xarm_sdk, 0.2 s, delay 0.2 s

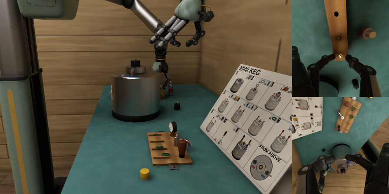R 526 -288 341, -13 28 -95, -91 -41 1, 23, tips 0 -21 129, 23 102 129, 0 19 131, -23 103 129. L 535 284 75, 1 0 -100, 99 -17 1, 25, tips 0 22 145, 23 -102 129, 0 -21 146, -23 -101 131. Base. Camera 355 -1030 388, 7 96 -28, 100 -7 0
right.set_servo_cartesian([526.2, -288.4, 341.3, 179.7, 18.2, -66.2])
right.set_gripper_position(153)
right.move_thumb(0.0, -21.1, 129.3)
right.move_index(23.0, 102.3, 129.5)
right.move_middle(0.0, 19.3, 131.1)
right.move_ring(-23.0, 102.7, 129.2)
left.set_servo_cartesian([534.7, 283.7, 74.8, 179.7, 0.2, 80.2])
left.set_gripper_position(170)
left.move_thumb(0.0, 22.3, 145.1)
left.move_index(23.0, -102.4, 129.3)
left.move_middle(0.0, -20.6, 146.4)
left.move_ring(-23.0, -100.7, 131.0)
base.move(0.0, 0.0, 0.0)

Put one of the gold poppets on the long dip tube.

right.move_thumb(0.0, -21.3, 129.4)
right.move_index(23.0, 102.6, 129.6)
right.move_middle(0.0, 19.7, 131.0)
right.move_ring(-23.0, 102.1, 130.1)
left.set_servo_cartesian([534.9, 283.7, 68.6, 179.5, 0.2, 80.2])
left.set_gripper_position(171)
left.move_thumb(0.0, 21.9, 145.4)
left.move_middle(0.0, -20.4, 146.6)
left.move_ring(-23.0, -103.0, 128.7)
base.move(-0.1, -0.1, 0.0)
